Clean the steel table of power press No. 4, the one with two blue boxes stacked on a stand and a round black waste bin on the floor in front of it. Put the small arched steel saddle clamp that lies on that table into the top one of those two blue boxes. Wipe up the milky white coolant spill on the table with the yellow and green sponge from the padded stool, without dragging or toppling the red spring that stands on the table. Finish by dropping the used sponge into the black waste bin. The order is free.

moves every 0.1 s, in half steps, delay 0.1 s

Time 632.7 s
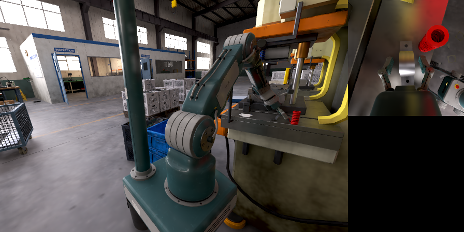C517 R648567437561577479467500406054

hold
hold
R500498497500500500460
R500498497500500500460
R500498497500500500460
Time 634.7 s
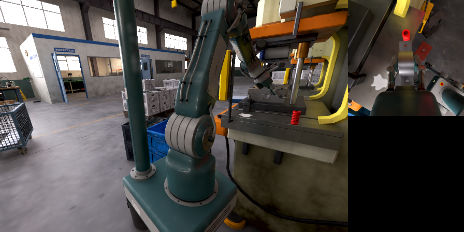C517 R624533428568573490483503401029

R403474481504474496500
R400486492503472497500
R398500505500470500500
R400512516499468501500
R404524526496466504500
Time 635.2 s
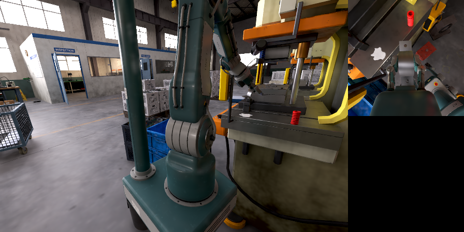C517 R596529426570570510509505401029

R408534533494466505500
R411538539494468505500
R412538541491468505500
R411540539491466505500
R409540541491466505500
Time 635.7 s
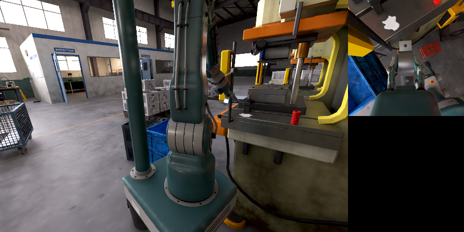C517 R574538435563574525536500407029

R412540541491468505500
R414540542491468505500
R415542546493468504500
R419542551493468504500
R424544557493470504500
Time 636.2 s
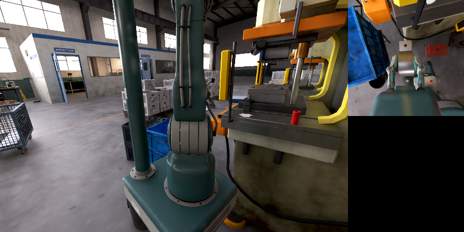C517 R547551448550578537565495424029

R428544561493472504500
R433544565494476503500
R435546571496478501500
R442548576497478503500
R450548579498480504500
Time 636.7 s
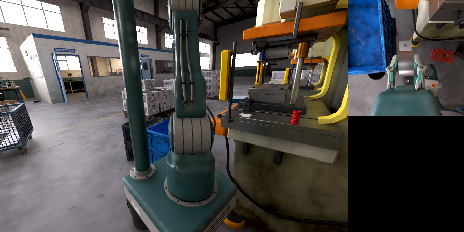C517 R528564466539582542581492442029

R456546582500484503500
R460546586503486500500
R464546588504488502500
R467548588506488503500
R468546589507488502500
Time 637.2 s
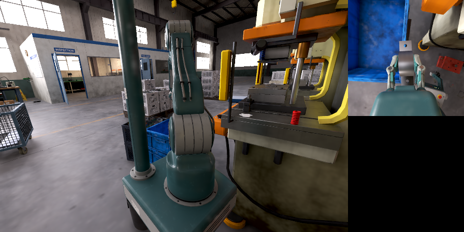C517 R517577489531582548588494453029

R470546591508488500500
R471550590508490500500
R473556585508490503500
R473562580508490503500
R476570571507490502500
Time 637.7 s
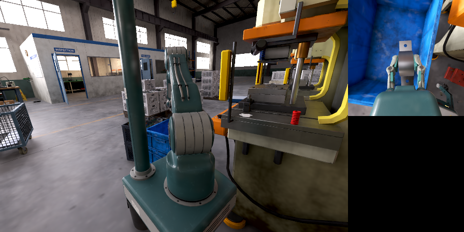C517 R509592513525579556592498462029

R481580562506490500500
R485588549503490500500
R487594542501492501500
R492596535501492501500
R493592528504494502500
